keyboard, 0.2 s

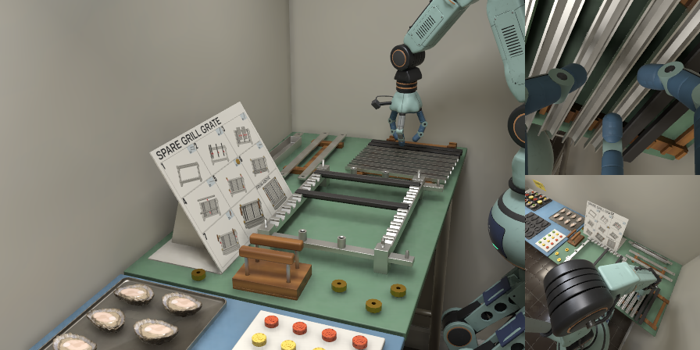R 406 573 1663, 3 100 5, 46 -5 88, 45, tips 0 -31 147, 26 15 147, -27 15 147. Base. Camera 664, -2 38 93, 100 4 0

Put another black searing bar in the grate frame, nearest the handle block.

> d25 w40 k2 j1
